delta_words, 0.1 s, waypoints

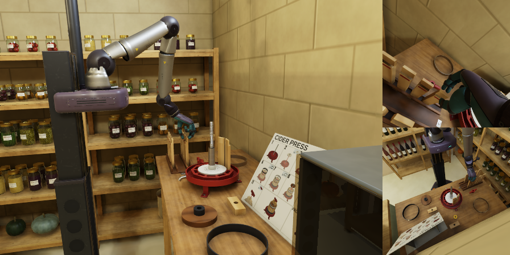R -38 343 1433, 0 100 0, 98 0 19, 21, tips 15 29 124, 24 65 125, 7 65 126, -10 41 66, -22 39 60. Base. Camera 515, -1 20 98, 100 3 0

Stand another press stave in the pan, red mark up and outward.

R right 1 down 25 cw 1 close 3t500502500i500498500m500498499r500499500l500500499 B500500500
